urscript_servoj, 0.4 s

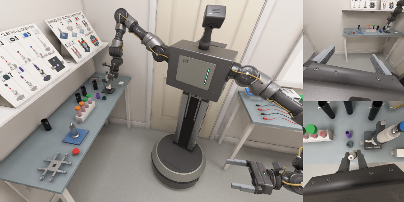R joints 9 120 -63 131 -26 -28 -15, 232 -645 150, 22 -36 -91, -85 -53 0, 22. L joints 36 73 -47 97 -27 47 -138, 511 350 230, 31 -93 -20, -94 -27 -20, 110. Torso joints 742. Base. Camera 972 235 828, -67 -42 -61, -55 83 4
servoj([0.1621, 2.0986, -1.0938, 2.2817, -0.4594, -0.4910, -0.2627]) # right
rq_move(203) # right
servoj([0.6232, 1.2824, -0.8151, 1.6858, -0.4673, 0.8172, -2.4088]) # left
rq_move(0) # left
set_torso([0.742])
set_base([0.000, 0.000, 0.0000])

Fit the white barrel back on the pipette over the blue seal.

servoj([0.2667, 2.3645, -1.1989, 2.2862, -0.4266, -0.2571, -0.2266]) # right
rq_move(252) # right
servoj([0.6239, 1.2823, -0.8152, 1.6862, -0.4680, 0.8162, -2.4086]) # left
set_base([0.000, 0.000, 0.0003])
